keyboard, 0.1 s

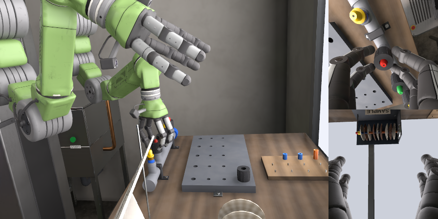R 43 41 432, 80 57 -17, 20 0 98, 126, tips 18 -74 147, 18 74 147, -18 74 147, -18 -74 147. L -59 328 808, 0 100 0, -77 0 64, 28, tips 18 22 147, 18 -22 147, -18 -22 146, -18 22 147. Base. Camera 409, -3 26 97, 99 10 0

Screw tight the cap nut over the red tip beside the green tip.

L> x11 thumb 0 -2 0 index 0 5 0 middle 0 6 0 ring 0 -2 0
